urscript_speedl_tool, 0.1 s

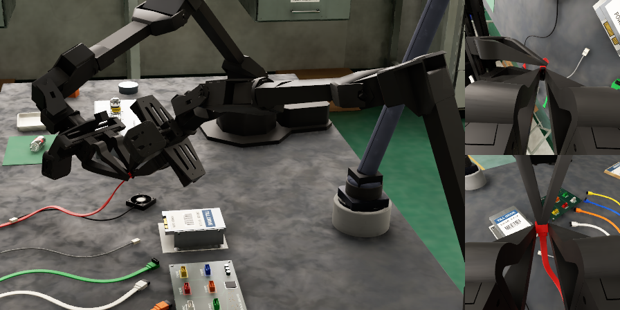R -162 544 1130, 72 49 -49, -51 -11 -85, 14. L -146 531 1118, -63 72 29, 58 68 -45, 5. Camera 664, 1 41 91, 100 -2 0

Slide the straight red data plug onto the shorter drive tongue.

speedl(in_tool([0.000, 0.000, 0.000, 0.00, 0.00, 0.00]), a=5) # right
rq_move(223) # right
speedl(in_tool([-0.010, 0.001, 0.002, 0.00, 0.00, 0.00]), a=5) # left
rq_move(169) # left
